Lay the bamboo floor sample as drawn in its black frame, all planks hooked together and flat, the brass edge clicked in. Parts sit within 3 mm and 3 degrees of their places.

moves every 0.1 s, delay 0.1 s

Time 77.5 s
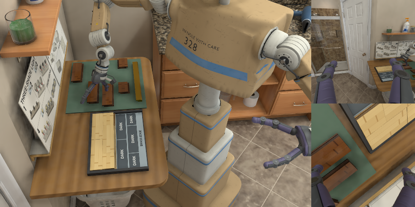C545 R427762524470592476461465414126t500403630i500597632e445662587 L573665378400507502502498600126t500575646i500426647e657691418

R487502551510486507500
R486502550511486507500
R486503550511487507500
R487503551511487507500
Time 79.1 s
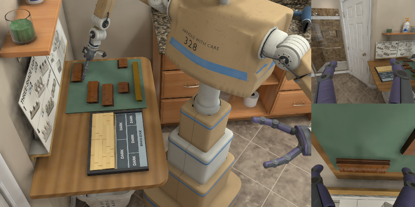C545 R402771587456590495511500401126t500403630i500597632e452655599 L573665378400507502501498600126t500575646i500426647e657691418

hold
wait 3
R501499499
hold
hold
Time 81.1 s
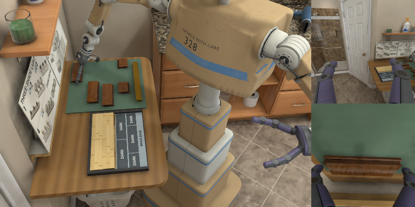C545 R393778585456590495511500401126t500405632i500595633e449664593 L573665378400507502501498600126t500575646i500426647e657691418

Rt500511509i500489508
Rt500499500i500488508
Rt500506503i500488506
Rt500515507i500474509
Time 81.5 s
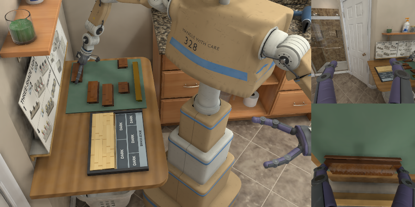C545 R393777585456590495511500401126t500410637i500586640e449664593 L573665378400507502501498600126t500575646i500426647e657691418

Rt500525510i500464510
hold
Rt500527510i500462510
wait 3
R503492501
R507484501
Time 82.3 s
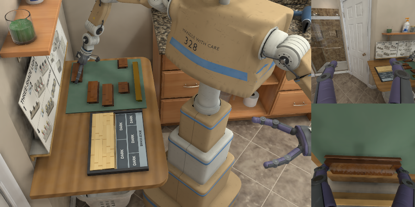C545 R394777585457590495511500401126t500413638i500585640e449663594 L573665378400507502501498600126t500575646i500426647e657691418

R518479500
R530480496
R536485481
R536491465
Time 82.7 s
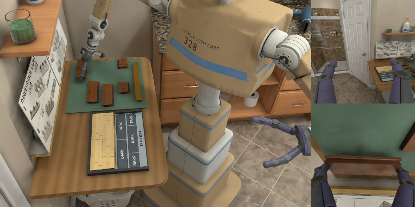C545 R404769582456590495511500401126t500413638i500585640e452654599 L573664378400507502501498600126t500575646i500426647e657691418

R534495455
R530497452
R529498451
R530498450
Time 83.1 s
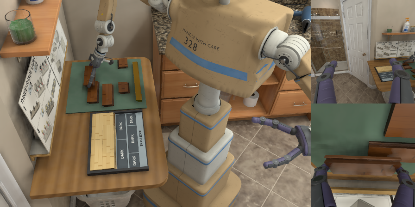C545 R417768562456590495511500401126t500414638i500585640e451656597 L573665378400507502501498600126t500575646i500426647e657691418

R530498451
R529499452
R529499451500500499500
R530498450e484529455
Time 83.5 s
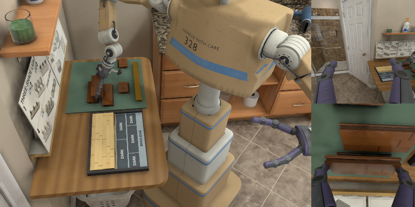C545 R430768541457590495511500401126t500414638i500585640e446666588 L573665378400507502501498600126t500575646i500426647e657691418

R530498451e484531444
R529498451
R529498452e494531422
R530498450e498519406
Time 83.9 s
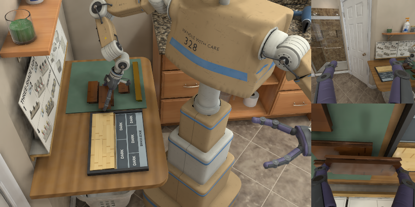C545 R443767520458590493512498401126t500414638i500585640e441679562 L573665378400507502501498600126t500575646i500426647e657691418

R529498450e503498394
R526498453502501501500e513485399
R525498454e523484412
R527500454e531486426
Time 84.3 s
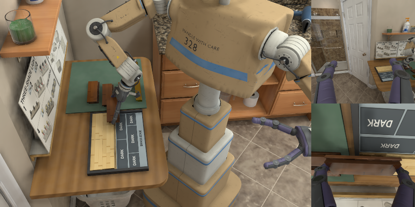C545 R455767499457590494512499401126t500414638i500585640e446676522 L573665377400507502501498600126t500575646i500426647e657691418

R526505458e533488440
R522507464e532492455
R515506476500500500500
R509503486
